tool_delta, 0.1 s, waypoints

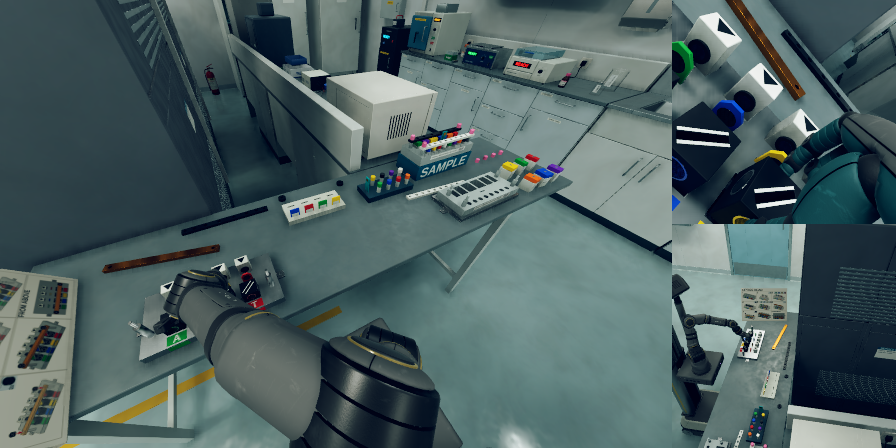R -279 519 258, 2 100 2, -45 -1 89, 22, tips 14 15 104, 13 62 105, 5 38 53. Base. Camera 584, 0 72 70, 100 0 0

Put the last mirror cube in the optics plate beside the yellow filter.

R500501506500500500485t501517496i502484496m500500500 B500499500
